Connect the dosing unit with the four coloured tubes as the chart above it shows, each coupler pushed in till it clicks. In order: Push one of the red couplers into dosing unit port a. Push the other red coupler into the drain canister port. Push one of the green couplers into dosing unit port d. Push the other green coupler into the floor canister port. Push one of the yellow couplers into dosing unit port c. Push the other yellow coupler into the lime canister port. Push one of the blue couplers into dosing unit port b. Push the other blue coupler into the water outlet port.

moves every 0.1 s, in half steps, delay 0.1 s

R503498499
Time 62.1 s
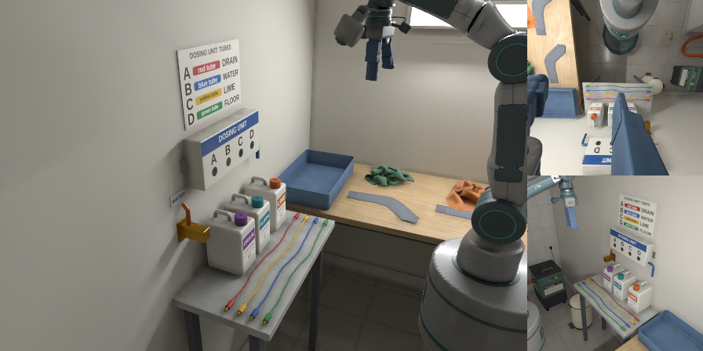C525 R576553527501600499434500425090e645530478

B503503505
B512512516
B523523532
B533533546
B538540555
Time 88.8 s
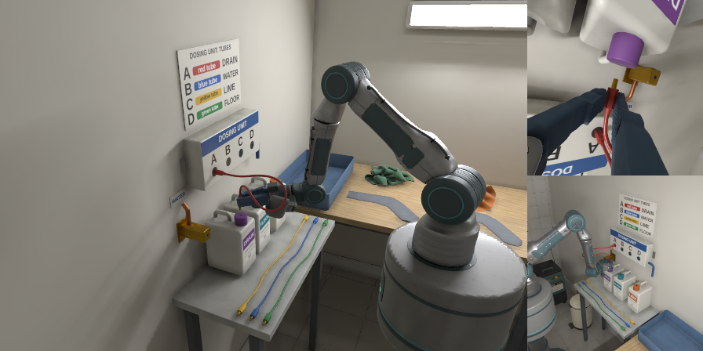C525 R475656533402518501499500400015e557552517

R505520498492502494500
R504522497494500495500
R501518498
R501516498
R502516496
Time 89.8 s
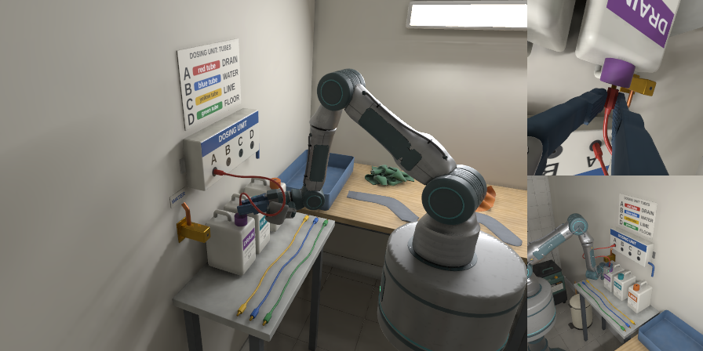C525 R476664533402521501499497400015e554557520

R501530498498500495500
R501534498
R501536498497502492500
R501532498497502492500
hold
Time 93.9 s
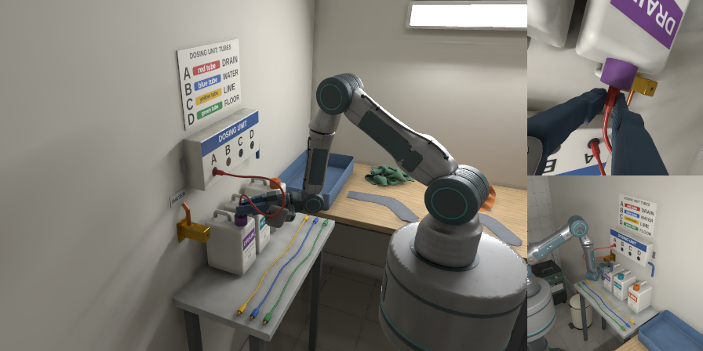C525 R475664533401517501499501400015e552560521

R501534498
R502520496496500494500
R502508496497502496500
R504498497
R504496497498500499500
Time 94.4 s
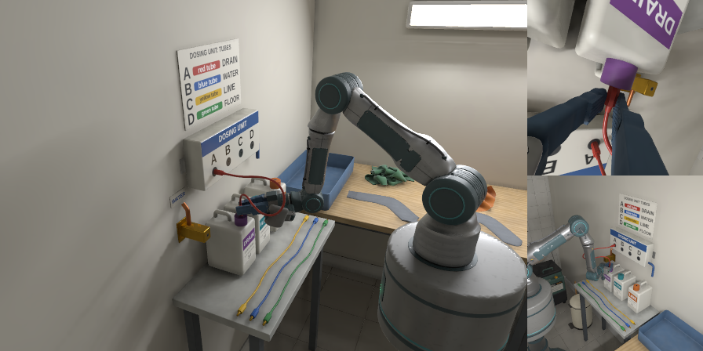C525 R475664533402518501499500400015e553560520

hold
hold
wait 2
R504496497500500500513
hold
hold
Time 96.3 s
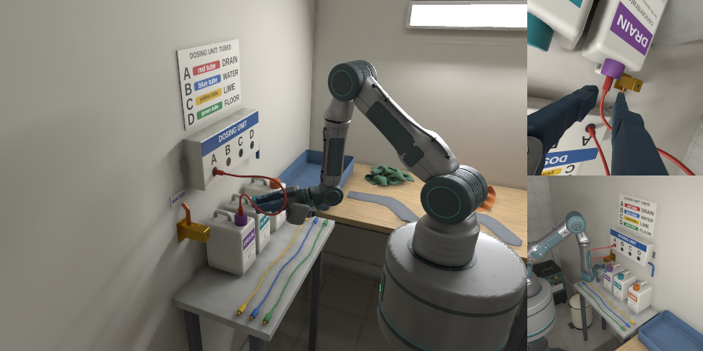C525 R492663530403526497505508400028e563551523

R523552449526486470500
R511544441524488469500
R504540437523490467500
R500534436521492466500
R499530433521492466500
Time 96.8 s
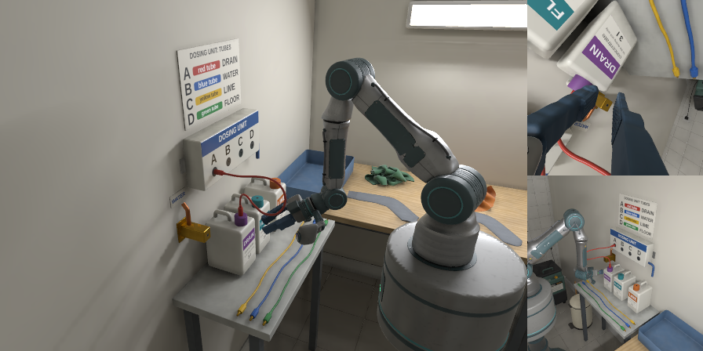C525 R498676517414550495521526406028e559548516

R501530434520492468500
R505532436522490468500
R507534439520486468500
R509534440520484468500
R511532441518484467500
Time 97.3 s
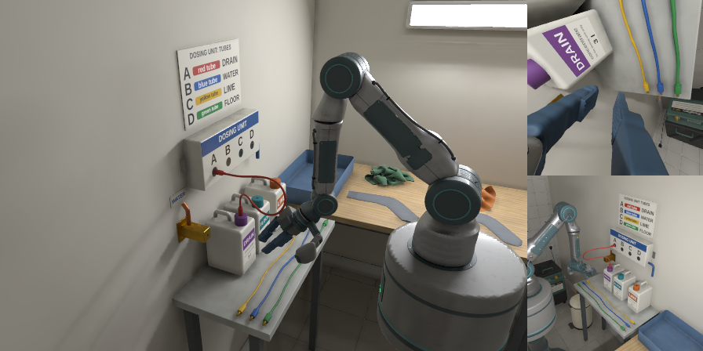C525 R498685501432573500538535414028e551543497

R512530439518484468500
R513528437516484468500
R514524435516484468500
R513516428514482467500
R512510419511482468500
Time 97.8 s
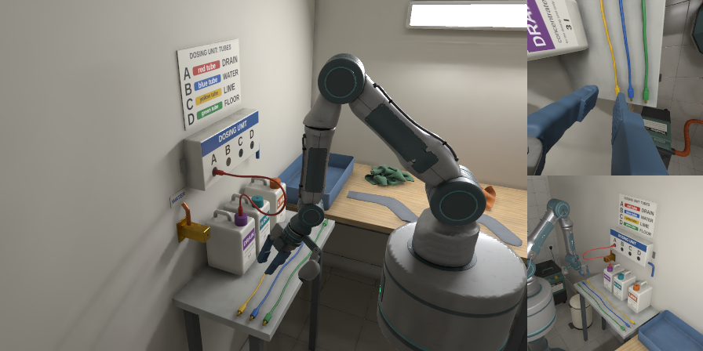C525 R501693486455589505559534427028e546541479

R510506420507482472500
R510504425501484476500
R511502436493482477500
R512504448488480474500
R514506467482480473500
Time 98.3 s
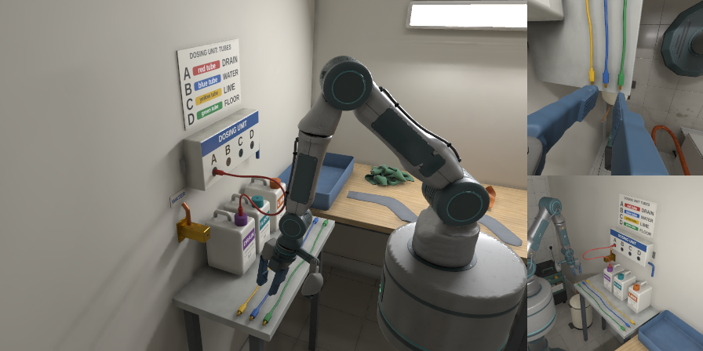C525 R503695466477597503577520439028e545541464

R510506478476480477500
R508506493468480482500
R507510503467480486500
R505520509471484491500
R501532507479490497500
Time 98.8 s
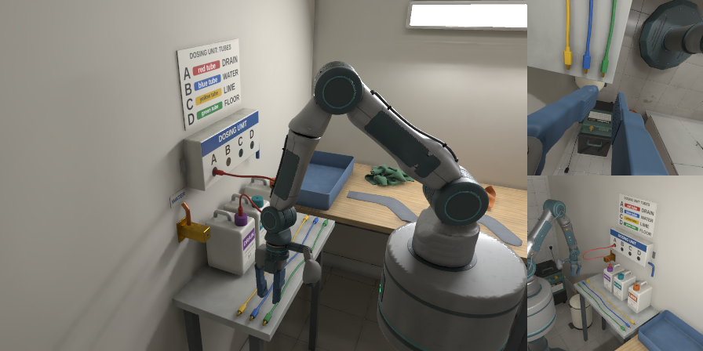C525 R506698461497598479588492453028e542545471

R503530504489494499500
R504514502496498500500
hold
hold
hold
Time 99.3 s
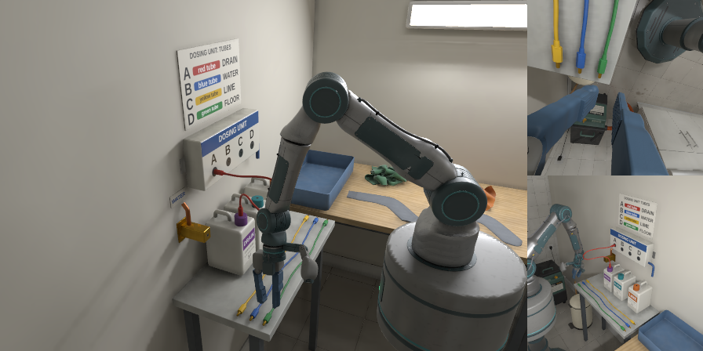C525 R506703462501595469590486459028e537551477

hold
hold
R503498504
hold
R504498502
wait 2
R497518514500502500494
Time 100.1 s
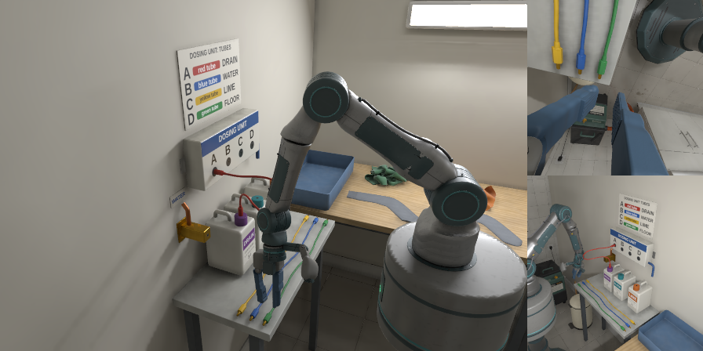C525 R506703463501595469590486458028e537551477

R493540528
R493558532500502500500
R493564528499502502500
R497562516
R501556507500502500500
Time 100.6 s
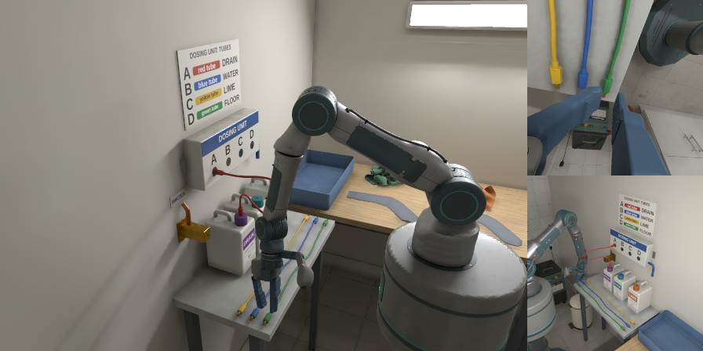C525 R504716468500595469589486457022e532561482

R501540503
R502528501
R502516501
R504512500
R503506499
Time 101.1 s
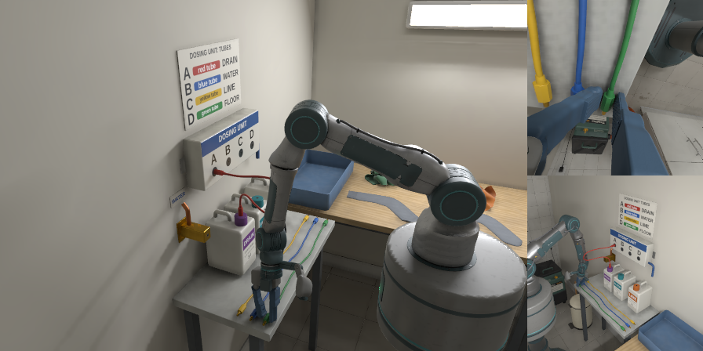C525 R504724469500595469589486456022e528570483

hold
hold
R503506499500500500478
hold
hold
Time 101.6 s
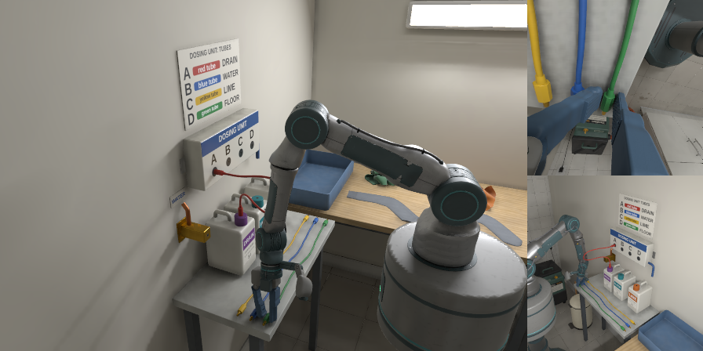C525 R504724469500595469589486456022e528570483

hold
hold
hold
R503490499
R504460500
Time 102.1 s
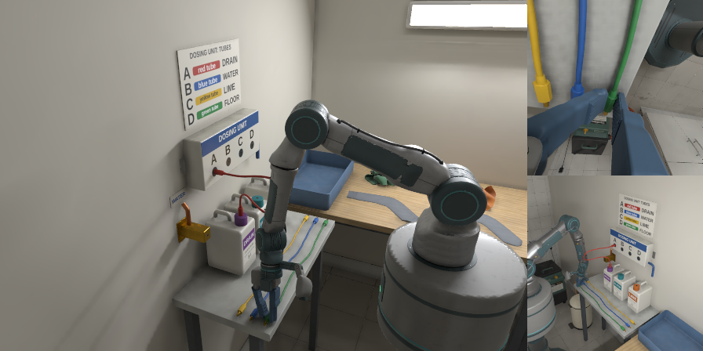C525 R504724469500595469589486456014e528570483

R499424493502502501500
R493398479504506500500
R483392461506510501500
R474394448507514499500
R468396447506518501500
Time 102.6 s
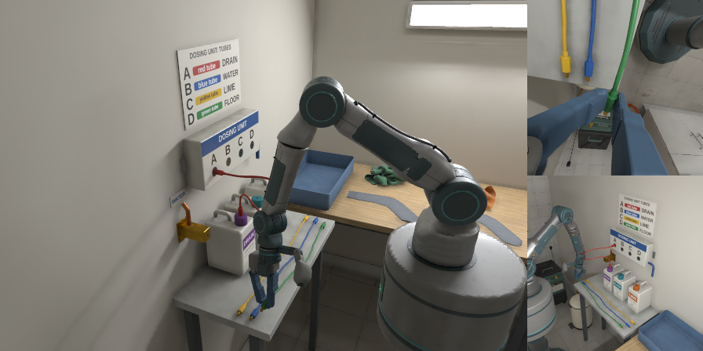C525 R501704464498596473586488451014e535554477

R468396451504522502500
R474390467499526502500
R477386487495528502500
R480384513490526502500
R483388536488526501500
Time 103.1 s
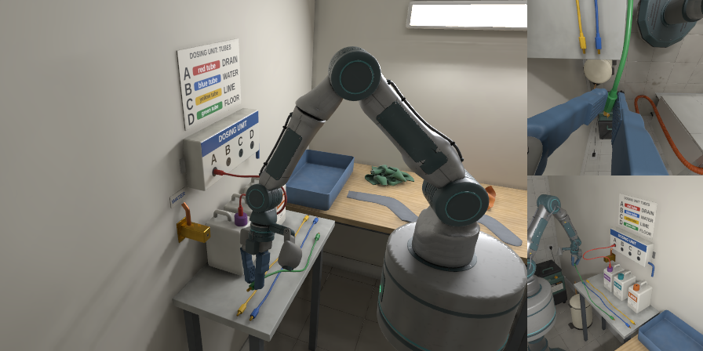C525 R493676455491596475574489434014e550536467

R485392553487524498500
R487398563487524498500
R490400566487524498500
R489400568489524499500
R489402568489524499500
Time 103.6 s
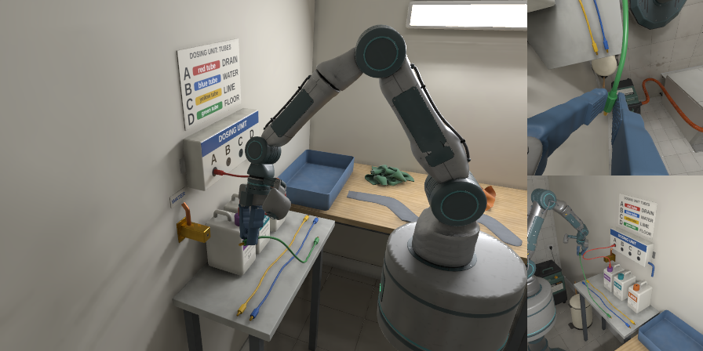C525 R489650469486593467558481421014e565525474

R488404570491526500500
R490408575492528498500
R492412581490530497500
R497422589490530497500
R500430596490528497500
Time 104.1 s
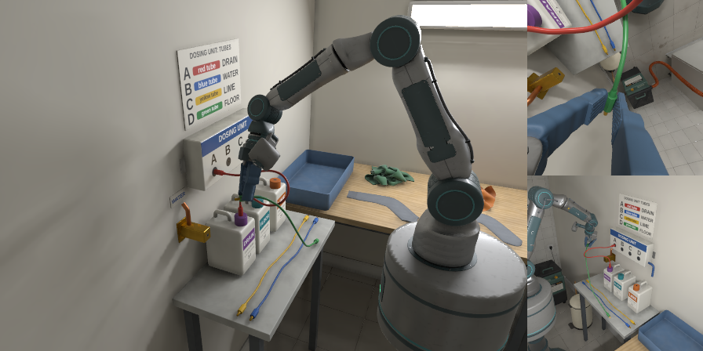C525 R486627489478590463537472411014e576520480

R508442602489528499500
R513452606487528498500
R517464611487528498500
R520476614489526499500
R525490614489526499500
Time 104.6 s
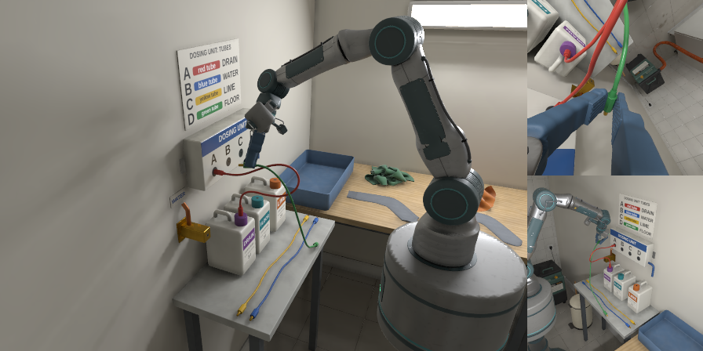C525 R488614516470586460513462409014e579521489

R527502613490526497500
R530512612491524496500
R531520611491524496500
R532524609490524497500
R531526606490526497500
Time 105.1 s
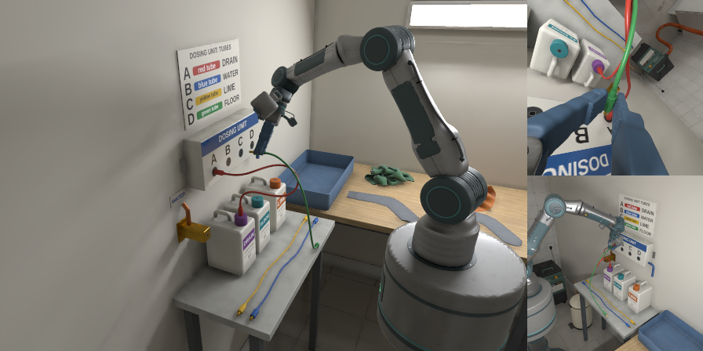C525 R494617546463583459492453412014e579527505

R531528606492526498500
R531530606492526498500
R532530609492526498500
R530530608489528499500
R516524595491524500500
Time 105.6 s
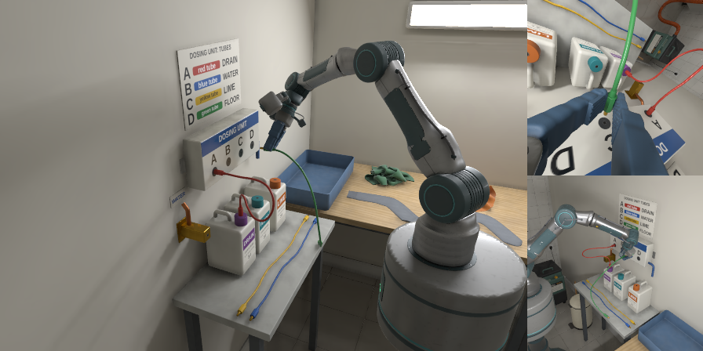C525 R502625574455580460472445421014e579538522

R495516571496516500500
R483506540500508500500
R487502514
hold
hold
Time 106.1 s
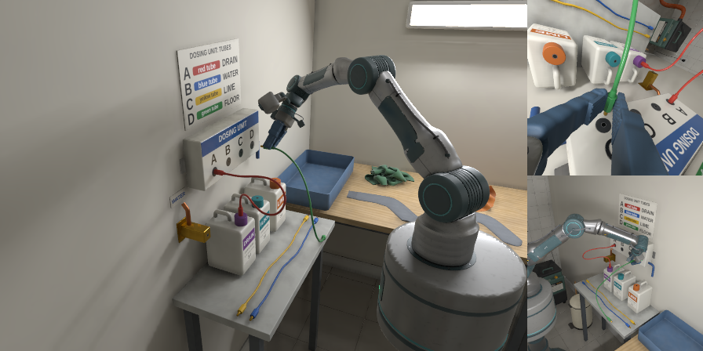C525 R501629588451579462464443426014e578549533

hold
hold
hold
R499496493
hold
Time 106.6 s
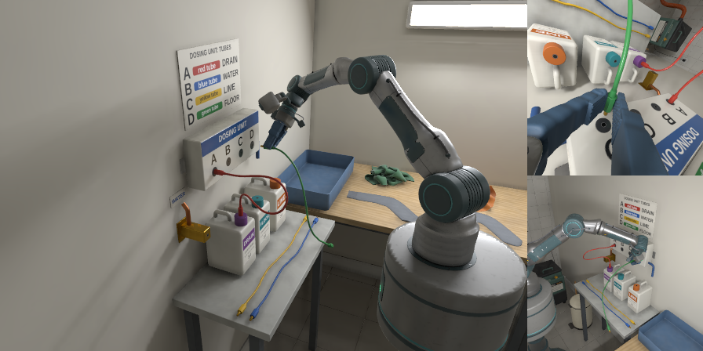C525 R501628588451579462464443426014e578549533

hold
hold
hold
hold
R482496505500498500500
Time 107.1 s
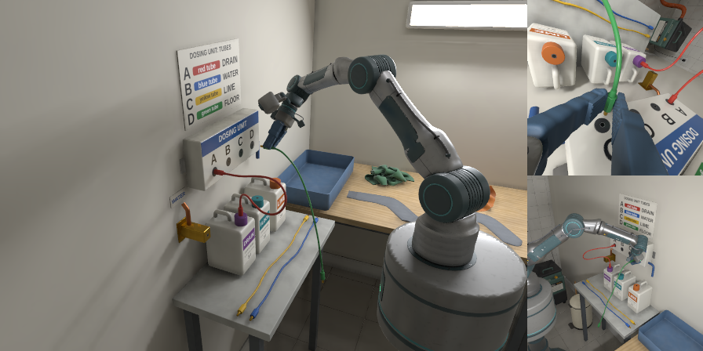C525 R501628587451579462465443426014e578549532

R465494512
R463498513
R473498509
R485494504
R488494503
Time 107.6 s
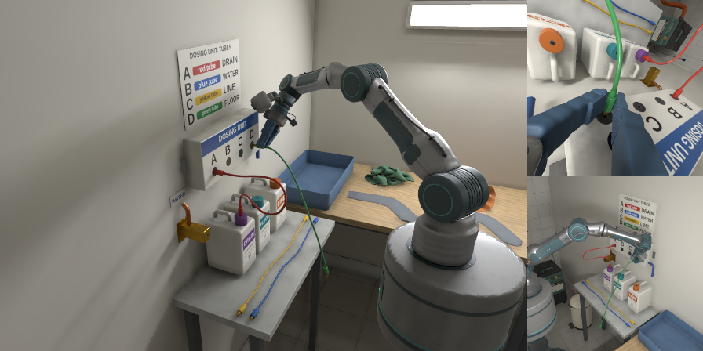C525 R494628591452579462465443426014e574555535

R488496503
R485498504502500501500
R483496507
R482496509
R480496510503502504500
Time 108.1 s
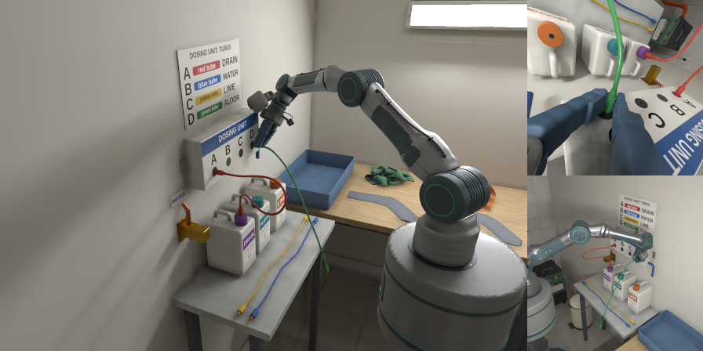C525 R491628592452579461465443426014e572560537

R477496511502504505500
R472496513
R466496515504504506500
R471498515
hold
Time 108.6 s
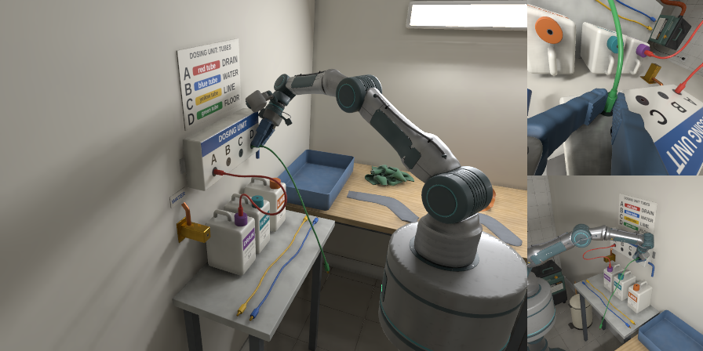C525 R489628592452578461465442426014e570565539

R480496510
R488496506505502503500
R500496500504502502500
R506496496502500501500
R509496495
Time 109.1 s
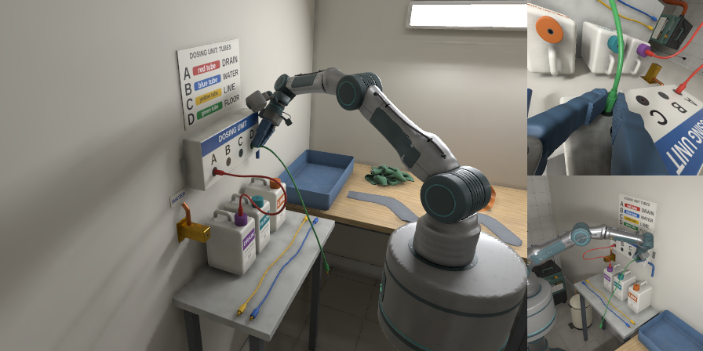C525 R489628592451578461466442426014e571563538

hold
hold
R507496495501500498514
hold
hold
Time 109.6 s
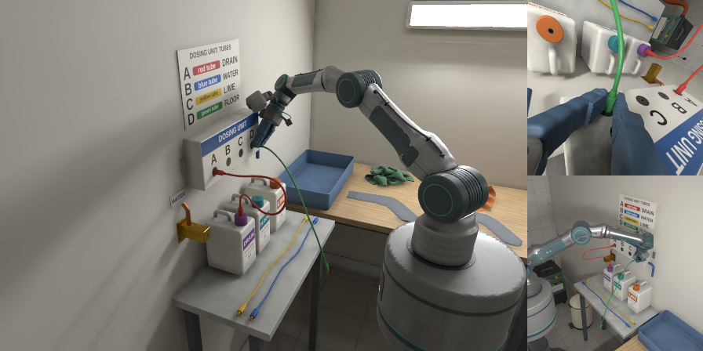C525 R489628592452579461466443425014e572560537

hold
R505494498
R521476502
R545458504
R576462499501496507500
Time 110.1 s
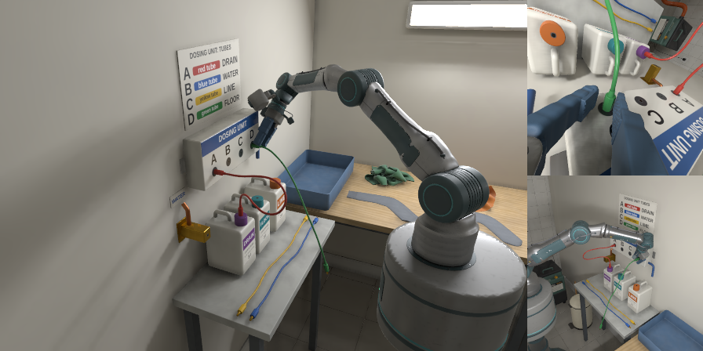C525 R492626593452579462466443426028e573559537

R595490493501490512500
R597530487503486517500
R586562484501484521500
R579580478501484521500
R576584477504486520500
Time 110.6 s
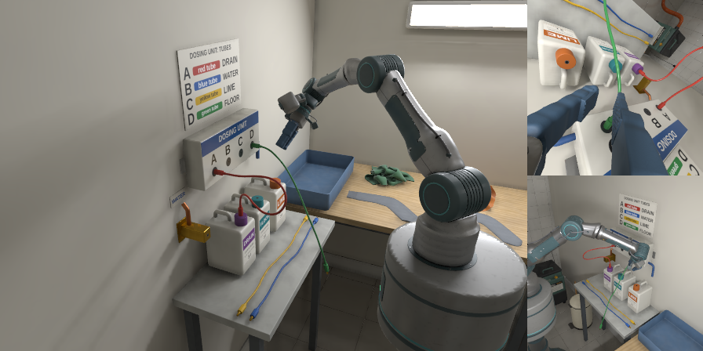C525 R515631591445572457481440422028e585549536

R574584476505486518500
R573586473505486518500
R571588472505486518500
R569588471505488518500
R569588471505488518500
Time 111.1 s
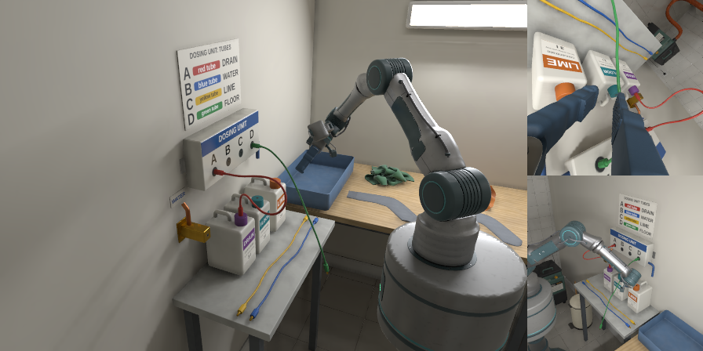C525 R533653585438563453501441419028e594553542

R565590471506490519500
R563592471506490519500
R562592468508490520500
R562592468508490520500
R560592467508490520500
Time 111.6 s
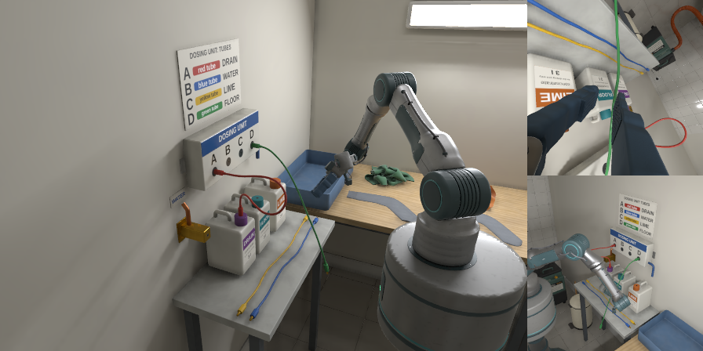C525 R549677578432554451519448417028e603565552

R557594465509492518500
R553596464509492518500
R550596462509492518500
R550596462511492519500
R548596461513494520500
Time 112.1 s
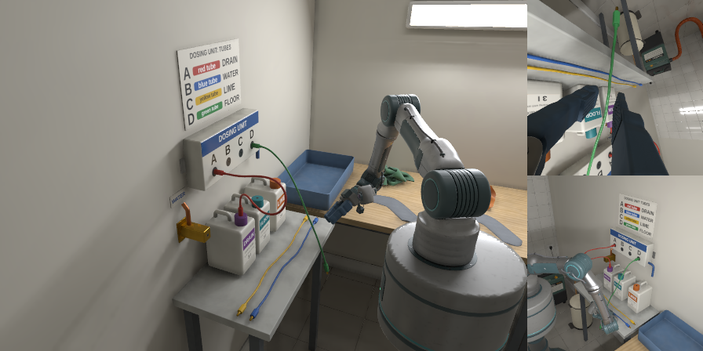C525 R563702570426545449533459415028e612584561

R548596461512494521500
R544598459512494521500
R535598459513494520500
R516584463509496513500
R497564470505498507500
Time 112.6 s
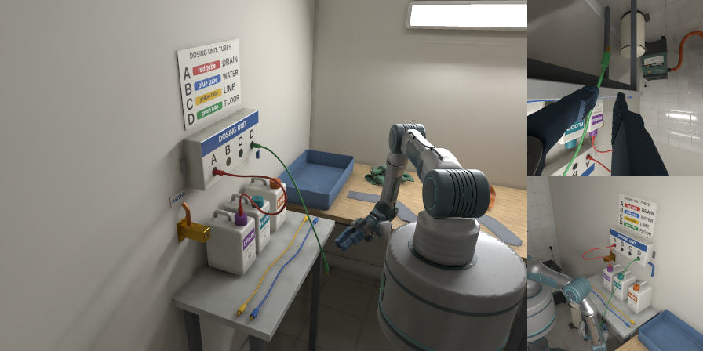C525 R574728560421535450544475414028e623611564

R491536482
hold
hold
hold
hold
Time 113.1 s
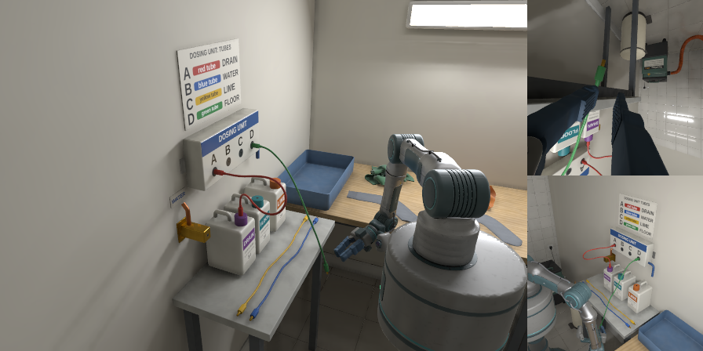C525 R573734557421535450545477414028e623620564

R489510504
R475522510499500497500
R461534508
R452536499499500497500
R447534485499500497500
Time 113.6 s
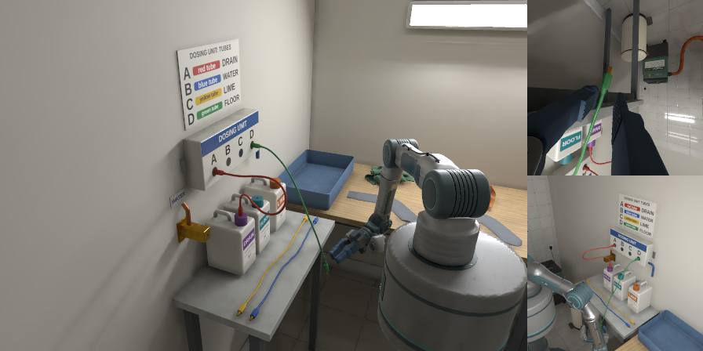C525 R567740559422535449545476414028e619625564

R448528475
R462518477
R477510482
R490502493
hold
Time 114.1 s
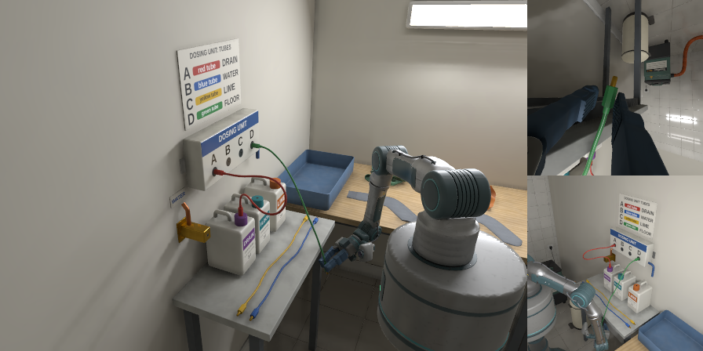C525 R557746555422536449545475414028e610630562

hold
hold
hold
R501496498502500501472
hold
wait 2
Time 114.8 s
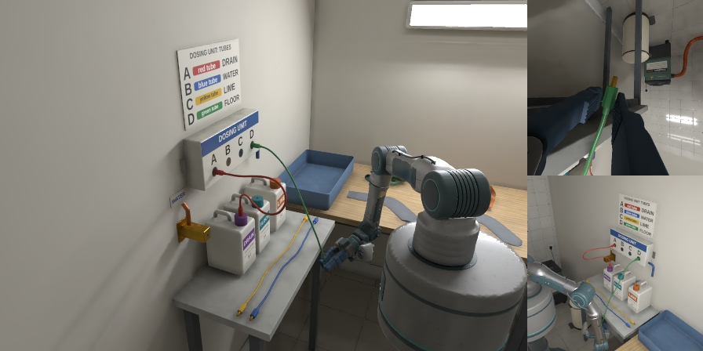C525 R557746555422536449545476414016e610630562

hold
hold
R504494497
R521476494
R542454491501500498500
R551432491501500489500
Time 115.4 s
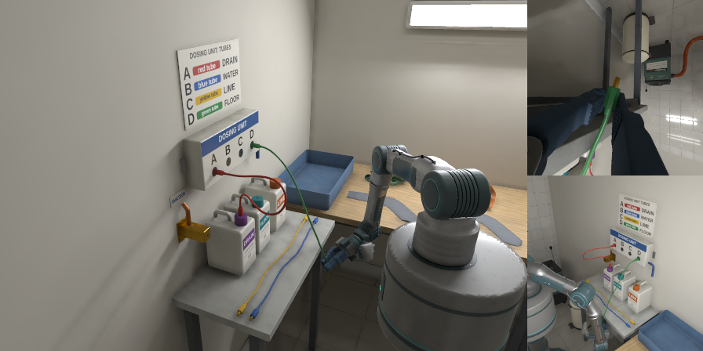C525 R558744554422536449545476414015e611629563

R547422494502500477500
R530424499505498467500
R515434501505498462500
R501442503508500461500
R494446504509504462500
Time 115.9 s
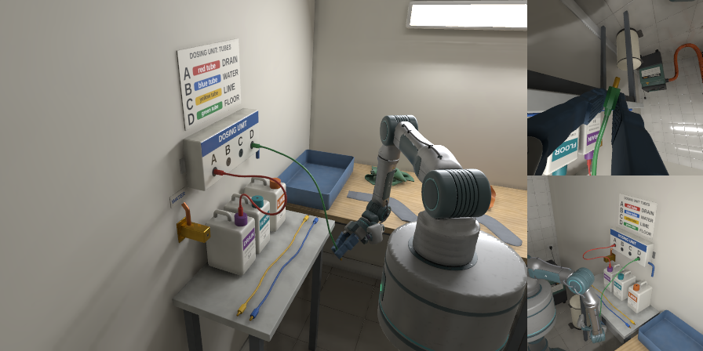C525 R568727554431553451538470413015e614600564

R488446507511504463500
R480446508513506464500
R471446510517506464500
R462446510519508465500
R453444510520510468500
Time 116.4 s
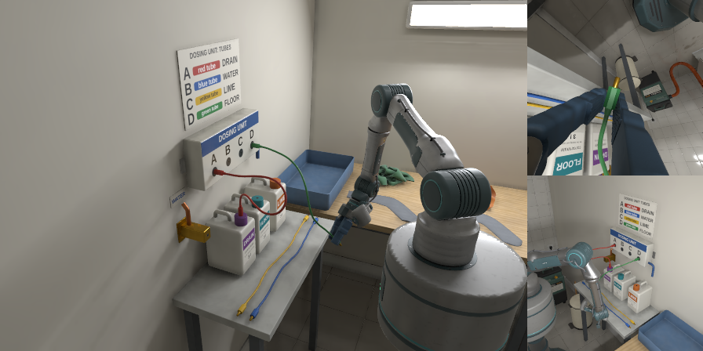C525 R564714556451578462524470408015e601572555

R446444510521512470500
R443444508523512471500
R440444504524514474500
R440446500527514477500
R443448499528516483500
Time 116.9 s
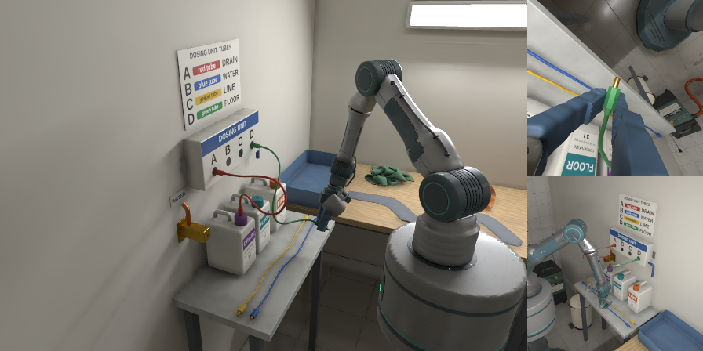C525 R550701559472594483507484402015e584551537

R445450500528516487500
R446454501528516493500
R448458502527514500500
R451460501527514504500
R452460499526514510500
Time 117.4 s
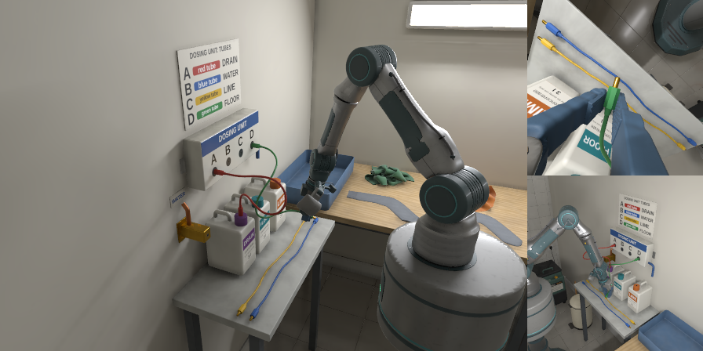C525 R536690560481598510493509401015e574540520

R452460499525512517500
R453460501523510522500
R449458504519508529500
R446456505516506536500
R450454507512504539500
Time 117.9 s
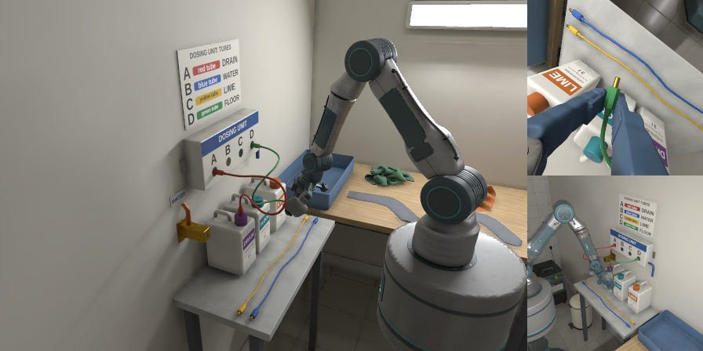C525 R524680561470590532481528406015e571535511

R458452513509500540500
R463452517507498541500
R463452517504498542500
R462452515502498541500
R459452511500498540500
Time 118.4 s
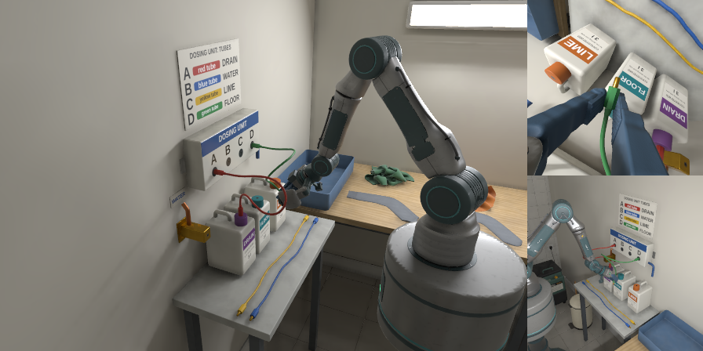C525 R512669565442572539470526408015e574534512

R454452507500496542500
R447454503498496541500
R441458498496498540500
R438462494496498540500
R437466492496498540500
